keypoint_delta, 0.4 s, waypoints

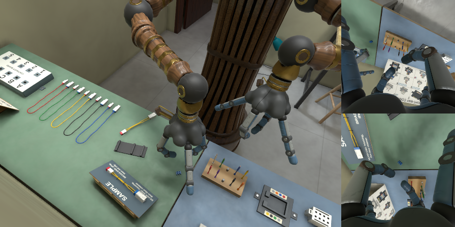R 72 662 353, -3 98 -20, 99 6 13, 30, tips 0 -25 163, 143 0 160, 0 25 162, -146 0 158. L 293 564 384, -17 94 -30, 77 32 56, 31, tips 0 25 163, 146 0 158, 0 -25 162, -144 0 160. Base. Camera 1577, 4 77 63, 100 -6 0

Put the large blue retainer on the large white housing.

R505557494498500496507500498t500500500i503500497m501501500r501500500 L500500500503501503496498498i500500500m500500500r497500497 B500500500
